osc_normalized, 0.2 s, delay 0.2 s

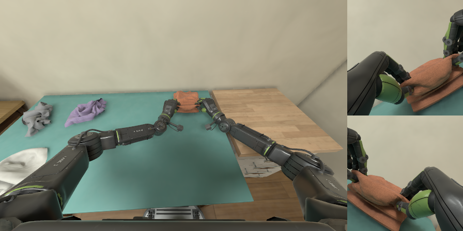R 644 -149 871, 68 46 -57, 55 19 81, 4, tips 16 34 125, 20 53 126, 3 52 127, -12 47 122, -27 49 109. L 638 -27 869, 72 -37 -58, -58 13 -80, 2, tips 17 -35 124, 22 -52 126, 4 -52 126, -13 -47 122, -28 -49 109. Base. Head 0 48. Camera 102 -1 1370, 67 0 -74, 0 -100 0

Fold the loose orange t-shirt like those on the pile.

[-0.002, -0.001, -0.002, 0.000, 0.000, 0.000, 1.00, 0.000, 0.000, 0.000, 0.000, 0.000, 0.000, 0.000, 0.000, 0.000, 0.000, 0.000, 0.000, 0.000, 0.000, 0.000, 0.000, 0.000, 0.000, 0.000, 0.000, 0.000, 1.00, 0.000, 0.000, 0.000, 0.000, 0.000, 0.000, 0.000, 0.000, 0.000, 0.000, 0.000, 0.000, 0.000, 0.000, 0.000, 0.000, 0.000, 0.000, 0.000, 0.000]
